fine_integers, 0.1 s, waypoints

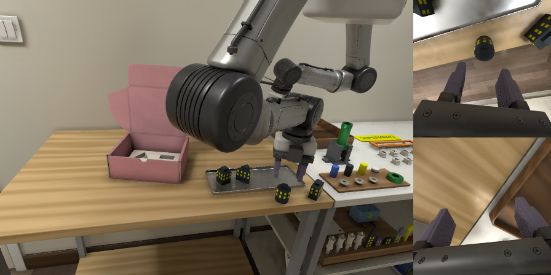R 200 -157 947, 21 -17 -96, -2 -99 17, 94. L 39 159 900, 0 0 -100, -95 -32 0, 49. Base. Camera -59 746 1239, 47 -78 -41, -84 -54 5
20013,-15661,94696,29515,-3,3235,9400,3947,15887,90025,-25537,18252,-35,4872,0,0,0

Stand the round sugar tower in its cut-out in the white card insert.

20022,-15638,94739,29515,-1,3234,9400,4086,15242,88596,-25522,18282,13,4872,-9,-8,1
